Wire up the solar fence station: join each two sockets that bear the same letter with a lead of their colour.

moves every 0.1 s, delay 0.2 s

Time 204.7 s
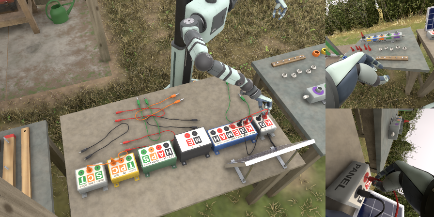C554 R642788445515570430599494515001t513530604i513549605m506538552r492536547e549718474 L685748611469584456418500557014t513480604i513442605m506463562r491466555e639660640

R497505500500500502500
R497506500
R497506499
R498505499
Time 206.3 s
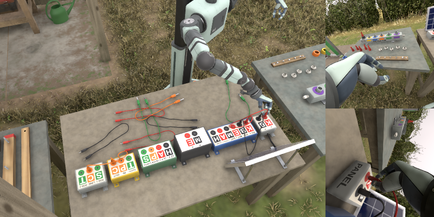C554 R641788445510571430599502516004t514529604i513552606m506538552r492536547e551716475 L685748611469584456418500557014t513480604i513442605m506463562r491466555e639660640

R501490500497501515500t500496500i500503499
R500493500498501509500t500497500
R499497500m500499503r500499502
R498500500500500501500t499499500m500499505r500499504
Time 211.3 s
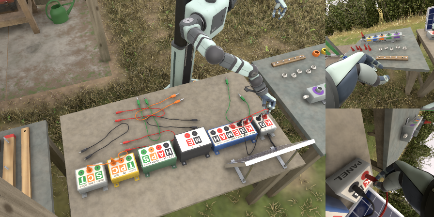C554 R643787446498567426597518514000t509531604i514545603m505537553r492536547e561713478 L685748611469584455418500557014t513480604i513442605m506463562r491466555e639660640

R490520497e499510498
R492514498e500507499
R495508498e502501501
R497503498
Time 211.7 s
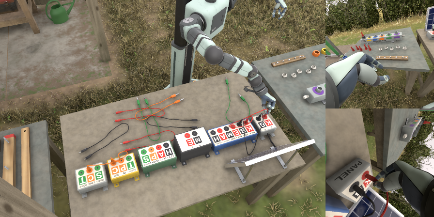C554 R643787445498568426597519514000t509531604i514545604m505537553r492536547e560713478 L685748611469584455418500557014t513480604i513442605m506463562r491466555e639660640

R497502499
hold
hold
hold
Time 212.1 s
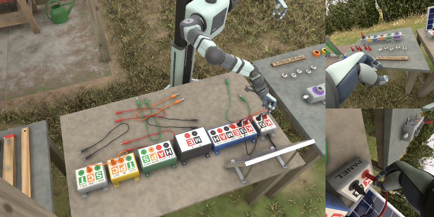C554 R642786445496569427597521514000t511532604i514546604m505537553r492536547e561712479 L685748611469584456418500557014t513480604i513442605m506463562r491466555e639660640

R497501500
R497500500t503510496i502492497m500500502r500500502
R498500500t502500499i500501500m500498504r500498505
R498499500t501493500i499508501m500499505r500498506
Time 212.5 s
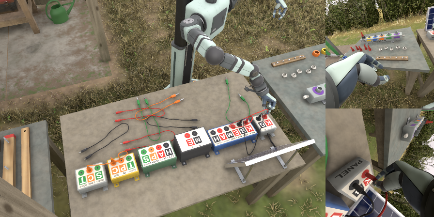C554 R642786445495569427597522514000t512532604i514546604m505537554r492536547e561712479 L685748611469584456418500557014t513480604i513442605m506463562r491466555e639660640

R497498501t501492500i499509501m500500504r500498506
R496497502t501493501i499509501m500500503r500500504
Rt500497501i499504501m500500502
Ri499500500m500500502
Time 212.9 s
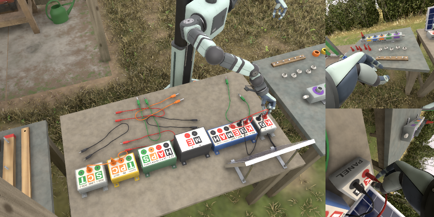C554 R642785445495569428596522514009t513524604i513555605m505536559r492533554e560711478 L685748611469584456418500557014t513480604i513442605m506463562r491466555e639660640

Rm500500502
hold
Ri500499500m500500502
hold
R500500500
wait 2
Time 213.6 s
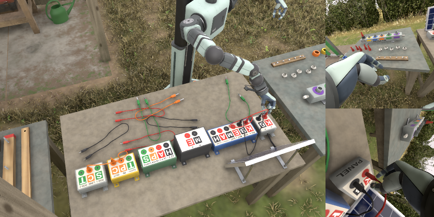C554 R642785445495569427596522514009t513523605i512555605m505536562r492534555e560711479 L685748611469584456418500557014t513480604i513442605m506463562r491466555e639660640

hold
Rt500505500i500496500
Rt500507500i501495500
Ri501494500
R499499500t500506500i501494500
Rt500506500i500494500
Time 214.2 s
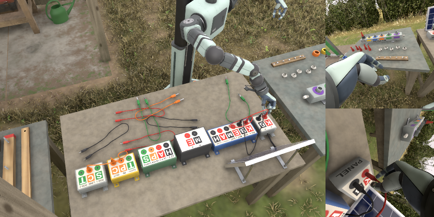C554 R642785445495569427596522514003t513528605i513551606m505536562r492534555e561711479 L685748611469584456418500557014t513480604i513442605m506463562r491466555e639660640

Ri501494500
Rt500507498i501493498
Rt501515495i502485495m500500498r500500498
R498500500t502522491i504479491m500500497
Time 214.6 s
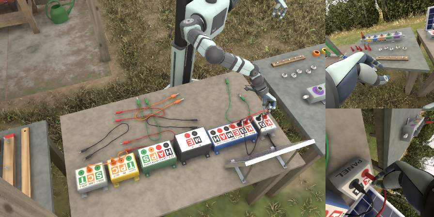C554 R642785445495569427596522514000t512531606i513548607m505536562r492534555e561711479 L685748611469584456418500557014t513480604i513442605m506463562r491466555e639660640

Rt502522491i504478491r500500497
Ri504479491m500500497
Rm500500497r500500498
Rr500500498
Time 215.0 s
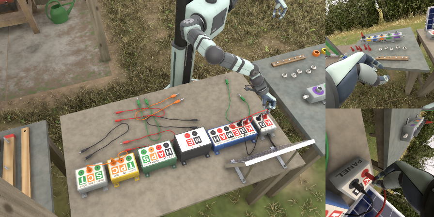C554 R642785445495569427597522514000t513533605i513547606m505536559r492534552e560711479 L685748611469584456418500557014t513480604i513442605m506463562r491466555e639660640

Rm500500497r500500498
hold
Rm500500497r500500498
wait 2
R498502500m500501499r500501498
R497506500
R496510500
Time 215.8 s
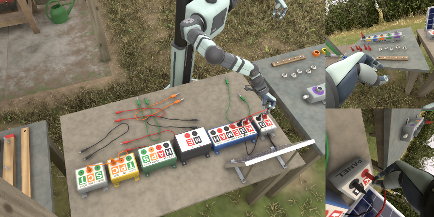C554 R642785445495569427597522514000t513532605i513547606m505536554r492534549e560711478 L685748611469584456418500557014t513480604i513442605m506463562r491466555e639660640

R495514500
R494518499m500501499r500501500
R493521499
R493522498
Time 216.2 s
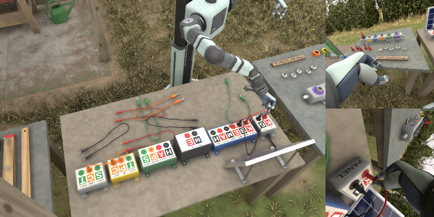C554 R642786446497568427597520514000t511532605i513547606m505537553r492535547e560712478 L685748611469584455418500557014t513480604i513442605m506463562r491466555e639660640

R490525499
R489526498
R489527498
R489523498
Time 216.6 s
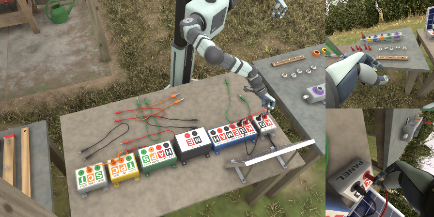C554 R642787446498567426597518514000t510532605i513546606m505538552r492536547e560713478 L685748612470584455418500557014t513480604i513442605m506463562r491466555e639660640

R492516498
R495508497
R497501498
R498498498
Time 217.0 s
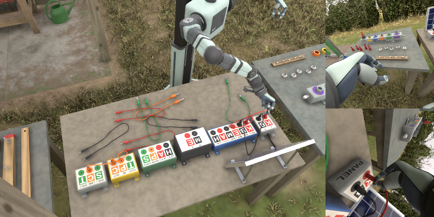C554 R642787445497568426597519514000t510532605i513546606m505538552r492536547e561712478 L685748611469584455418500557014t513480604i513442605m506463562r491466555e639660640

hold
hold
hold
hold
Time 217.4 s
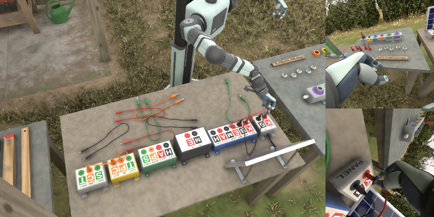C554 R642786445496569428597522515000t512532605i513547606m505538552r492536547e561711479 L686748611469584456418500557014t513480604i513442605m506463562r491466555e639660640

Rt502519493i503482493m500499501
Rt501507497i501493497m500500502r500499503
Rt501493499i499506499m500498507r500499504
Rt500489499i498510499m500499506r500497506
Rt500487499i499511498m500499507r500499506
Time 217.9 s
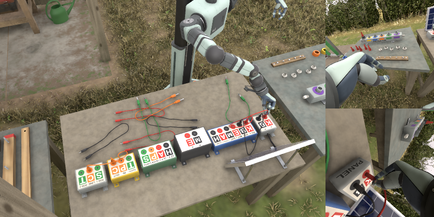C554 R642786445495569428596522515000t512531605i513549606m505537555r492535550e561711479 L685748611469584455418500557014t513480604i513442605m506463562r491466555e639660640

Rt500492500i499510499
Rt500497500i500504500m500500502
Ri500500501m500500501
hold
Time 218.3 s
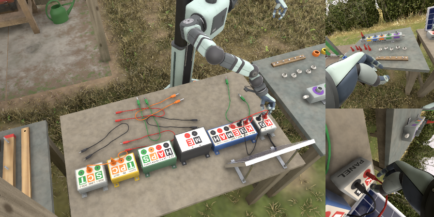C554 R641786445495569427596522514015t513520604i513560605m505536562r492534555e561711479 L685748611469584456418500557014t513480604i513442605m506463562r491466555e639660640

Ri500498500
R499495504
R498488510e497496500
R496482518502500500500
R492479524505501500500
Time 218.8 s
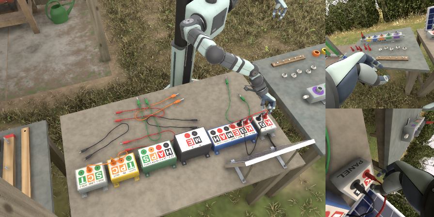C554 R642784447495569428596522515014t513520604i513558605m505536562r492534555e560710479 L685748611469584456418500557014t513480604i513442605m506463562r491466555e639660640

R489479527510503500500
R488483527514504500500
R487487525517505501500
R485490525518505501500
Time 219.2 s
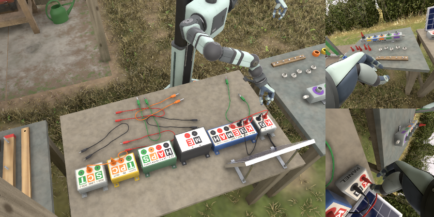C554 R638776458493578438597520514014t513520604i513558605m505536562r492534555e556704479 L685748611469584455418500557014t513480604i513442605m506463562r491466555e639660640

R484493525518505500500
R483495525518504500500e484504495
R483496525518504500500
R482499525518504500500
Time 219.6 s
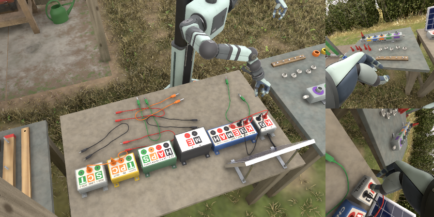C554 R632774470490592461598516512014t513520604i513558605m505536562r492534555e550703478 L685748611469584456418500557014t513480604i513442605m506463562r491466555e639660640

R482501525518504500500
R482502524518504500500
R481504524518503499500
R481505524518503499500
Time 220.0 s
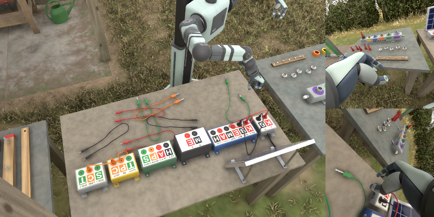C554 R624774481489599488599513510014t513520604i513558605m505536562r492534555e542705476 L685748611469584456418500557014t513480604i513442605m506463562r491466555e639660640

R481507523519503500500
R482508523518503500500
R482510523518503499500
R482511523518503499500
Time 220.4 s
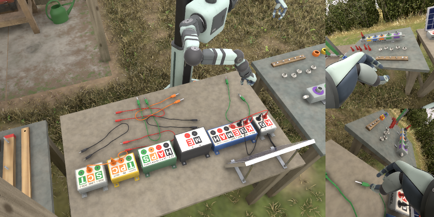C554 R617778492490598515599509509014t513520604i513558605m505536562r492534555e532711474 L685748611469584456418500557014t513480604i513442605m506463562r491466555e639660640

R482514522519502499500
R483516521519502499500
R484517520518502499500
R485519519518502498500
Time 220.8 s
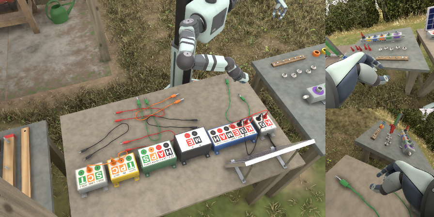C554 R610784503492591541600505507014t513520604i513558605m505536562r492534555e524718474 L685748611469584456418500557014t513480604i513442605m506463562r491466555e639660640

R486522518519502498500
R488525516519502499500e493525502
R491527513515501499500e499523501
R494527510508501499500
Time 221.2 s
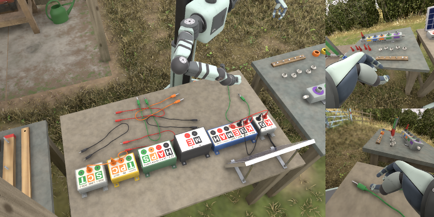C554 R604793511495576565600501505014t513520604i513558605m505536562r492534555e518727475 L685748611469584456418500557014t513480604i513442605m506463562r491466555e639660640

R496520507503501499500
R498509504
R499502502500500500500
hold
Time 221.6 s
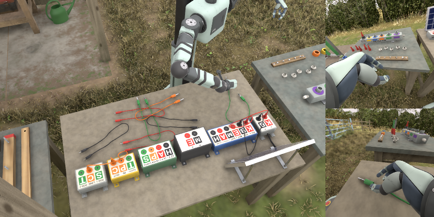C554 R602801514497571571600500504014t513520604i513558605m505536562r492534555e519732475 L685748611469584456418500557014t513480604i513442605m506463562r491466555e639660640

hold
R499504503t500497500i500503500
R499508507500501500500
R499510508t500498500
R499509507
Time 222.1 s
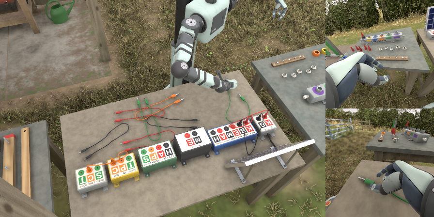C554 R602803515497571571600500504016t512519604i513560605m505536562r492534555e520733475 L685748611469584456418500557014t513480604i513442605m506463562r491466555e639660640

R499508505
R499508504500501500500
R499507503
R499505502
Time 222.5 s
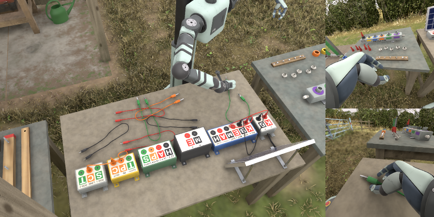C554 R602807517497571571600500504018t512518604i513561605m505536562r492534555e521735475 L685748611469584456418500557014t513480604i513442605m506463562r491466555e639660640

R499503502
R499501501
hold
hold
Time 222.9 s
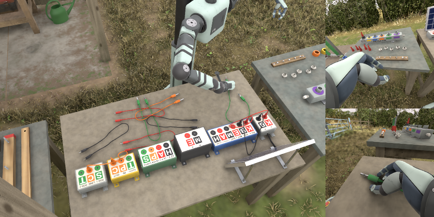C554 R602809518498571571600500503018t513518604i513561605m505536562r492534555e521736475 L685748611469584456418500557014t513480604i513442605m506463562r491466555e639660640

R499501500
hold
R499501501
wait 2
R500502502t499503500i500497500
R501503503t499505500i500496500
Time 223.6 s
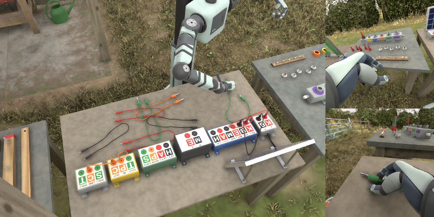C554 R602809518498571571600500503018t514518604i513561605m505536562r492534555e521736475 L685748611469584456418500557014t513480604i513442605m506463562r491466555e639660640

R501503503i500496500
Rt498505500i499496500
Rt498504500i499496500
R498503502t498504500i499496500
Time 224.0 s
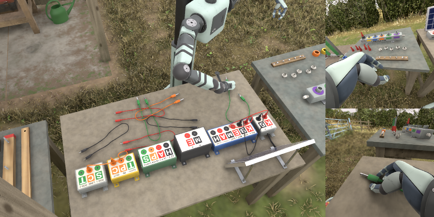C554 R603809518498571571600500503013t514521605i513558605m505536562r492534555e522736475 L685748611469584456418500557014t513480604i513442605m506463562r491466555e639660640

Rt498505500i500495500
Rt498505500i500494500
Rt499505500
Rt499506500i501493500
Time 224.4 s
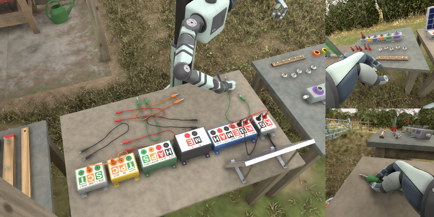C554 R603809518498571571600499503008t514525605i513555606m505536562r492534555e522736475 L685748611469584456418500557014t513480604i513442605m506463562r491466555e639660640

Rt499506499i501492499
Rt499505498i501493498
R497501502t499511496i501487495m500500498r500500498
R497499502t500517493i502481492m500500497
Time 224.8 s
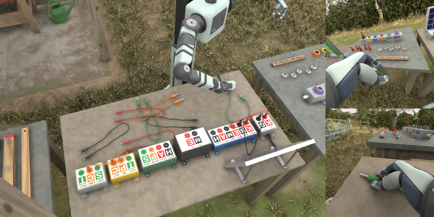C554 R603809518499571571600499503004t514528605i513553607m505536562r492534555e522736475 L685748611469584456418500557014t513480604i513442605m506463562r491466555e639660640

R498496501t501519493i503480492r500500497
R499494500t501516494i503483494m500500497
R500495500t500511497i502489497m500500497r500500498
Rt500509497i502490497r500500498
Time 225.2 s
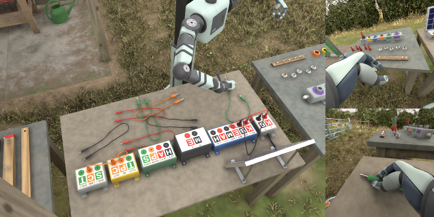C554 R603808519498571571600500503003t513528605i513551606m505536560r492534553e521736475 L685748611469584456418500557014t513480604i513442605m506463562r491466555e639660640

Rm500500497r500500498
R499499501r500500498
R499498501t501511497i502488496m500500497r500500498
R499490500t501513496i502487495r500501498
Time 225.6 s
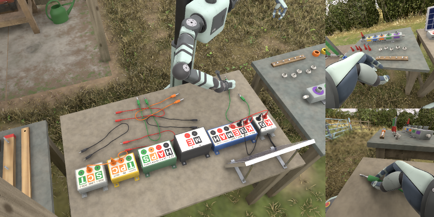C554 R603807518498571571600500503003t513528605i513551606m506537556r492534550e521735475 L685748611469584456418500557014t513480604i513442605m506463562r491466555e639660640

R499479499t501514496m500501498
R499466496502501500500r500501498
R500457493505503500500i501487496
R500452487508506500500
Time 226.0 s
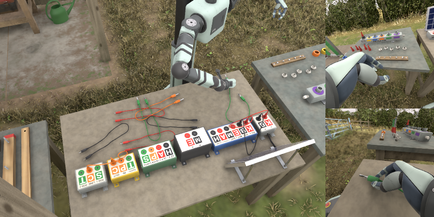C554 R603801518498570571600500503003t513528605i514551606m506537553r492535548e518732475 L685748611469584456418500557014t513480604i513442605m506463562r491466555e639660640

R499451483511508500500
R499451480513508499500
R499451479514509499500
R499451478514509499500
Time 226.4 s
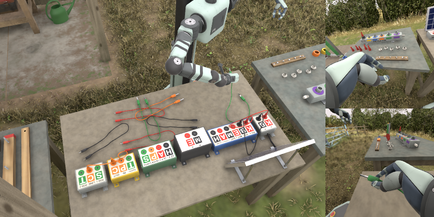C554 R603780512506560580600500493003t513529605i513552606m506537553r492535547e509726478 L685748611469584456418500557014t513480604i513442605m506463562r491466555e639660640

R499452479513509498500
R499452479512509497500
R499451480512509497500
R499451480512508497500
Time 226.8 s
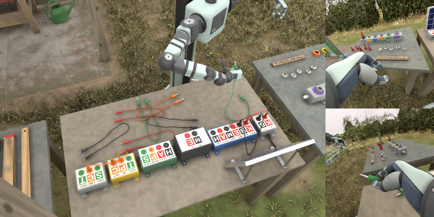C554 R603759503519543588598500479003t513529605i513552606m506537553r492535547e501725482 L685748611469584456418500557014t513480604i513442605m506463562r491466555e639660640

R500451480511508497500
R500452480511508497500
R500452481511508496500
R499451482510507496500
